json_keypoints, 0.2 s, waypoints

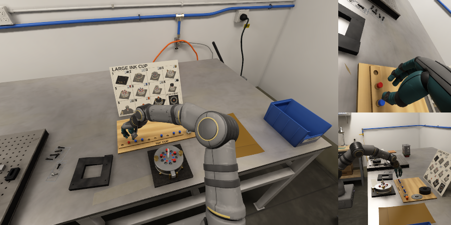R 568 182 66, -1 -1 -100, 69 73 -1, 22, tips 13 22 105, 20 56 105, 5 56 105. Base. Camera 22 136 661, 73 -21 -65, -27 -96 0
{"arm": {"points": [568.4, 183.0, 185.9, 553.3, 167.1, 66.1, 582.0, 197.5, 65.7], "thumb": [12.5, 21.9, 104.5], "index": [20.1, 56.2, 105.2], "middle": [5.3, 56.5, 105.4]}, "base": [0.0, 0.0, 0.000]}

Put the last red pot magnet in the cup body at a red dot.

{"arm": {"points": [575.2, 188.7, 174.3, 561.9, 172.9, 54.3, 589.3, 204.3, 54.3], "thumb": [12.8, 22.7, 104.3], "index": [20.0, 55.8, 105.2], "middle": [5.3, 56.4, 105.2]}, "base": [0.1, 0.0, 0.000]}
